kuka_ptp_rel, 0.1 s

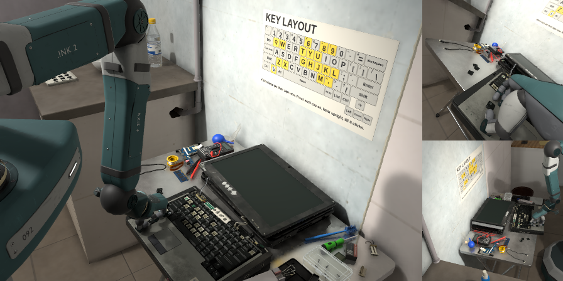R joints -67 78 120 -58 18, 191 369 24, -15 13 -98, 61 79 2, 14, tips 17 27 106, 17 68 108, 6 43 75. Torso joints 753. Base. Camera 387 -313 695, -4 86 -51, 100 5 0

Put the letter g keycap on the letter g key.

GRIP(13.7)
SET_thumb({thumb_x 0.0, thumb_y 2.5, thumb_z 0.0})
SET_index({index_x 0.0, index_y -2.5, index_z -0.1})
